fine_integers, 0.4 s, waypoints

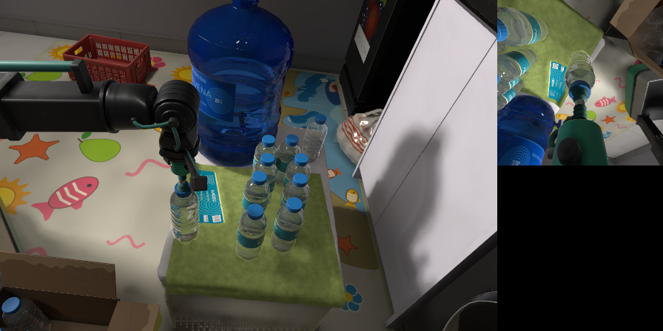R 548 590 623, 0 0 -100, 0 -100 0, 0. Camera 922 377 1119, -49 51 -70, 65 75 10
54758,58970,62279,31408,16,17,0

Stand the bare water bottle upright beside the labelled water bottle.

55303,59065,62392,31415,13,1,0
